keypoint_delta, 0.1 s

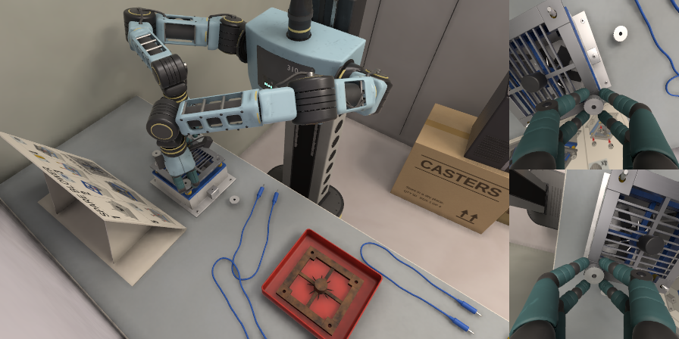R -222 697 687, 0 100 0, -39 0 -92, 12, tips 19 -14 131, 19 14 131, -19 14 131, -19 -14 132. L -202 697 515, 0 100 0, 48 0 -88, 12, tips 19 14 131, 19 -14 131, -19 -14 131, -19 14 131. Base. Camera 806, -3 78 62, 100 3 0

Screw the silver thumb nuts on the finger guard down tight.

R500500500480500501521500498i500500500m500500499r500500500 L500500500518500512482500487t500500500i500500500m500500500r500500500 B500500500
